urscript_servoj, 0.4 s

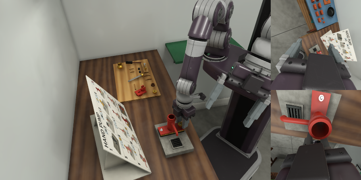R joints -17 24 37 96 0 22 24, 403 -86 64, 0 0 -100, -13 -99 0, 29. L joints -6 10 -5 103 0 41 36, 518 142 402, 51 -5 -86, 42 -86 30, 94. Torso joints 693. Base. Camera 909 292 815, -43 -62 -66, -77 63 -8
servoj([-0.2903, 0.4251, 0.6517, 1.6787, 0.0013, 0.3798, 0.4238]) # right
rq_move(176) # right
servoj([-0.1034, 0.1829, -0.0955, 1.8036, -0.0010, 0.7165, 0.6235]) # left
rq_move(0) # left
set_torso([0.693])
set_base([0.000, 0.000, 0.0000])

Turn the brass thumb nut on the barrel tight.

servoj([-0.2777, 0.4233, 0.6529, 1.6813, -0.0090, 0.3788, -0.2920]) # right
rq_move(254) # right
set_base([0.000, 0.000, 0.0003])
